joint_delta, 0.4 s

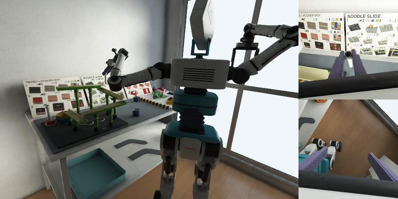R joints 6 133 27 107 -38 102 -149, 300 -323 1225, 0 0 -100, 0 -100 0, 128. L joints 116 130 -77 124 -131 99 48, 170 730 1125, 21 74 -64, 96 -27 1, 23. Torso joints 362. Base. Camera -975 52 1285, 93 24 -28, 25 -97 3

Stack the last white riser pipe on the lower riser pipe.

L497556629411552492325479 B500500500
